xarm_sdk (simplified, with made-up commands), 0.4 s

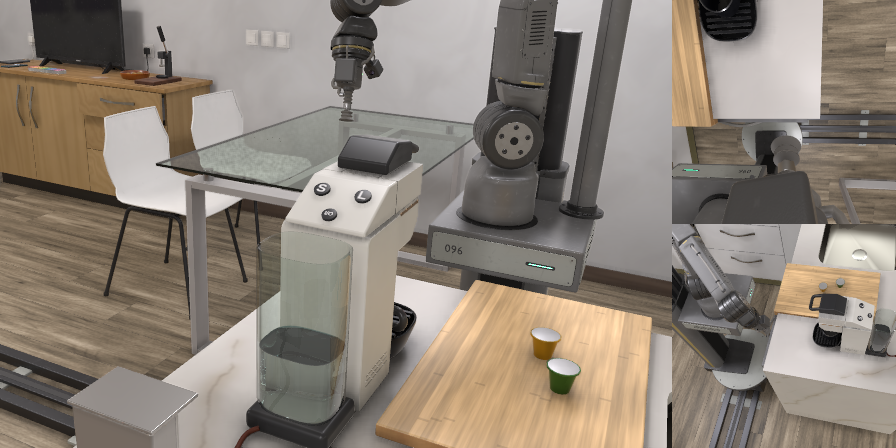R 387 -200 275, 33 10 -94, 19 -98 -4, 40. Camera 1377 226 489, -86 -38 -34, -42 91 4
arm.set_servo_cartesian([387.4, -200.4, 275.4, -177.4, -20.2, 9.9])
arm.set_gripper_position(850)

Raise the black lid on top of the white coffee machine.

arm.set_servo_cartesian([433.0, -132.7, 288.9, -177.5, -35.4, 17.5])
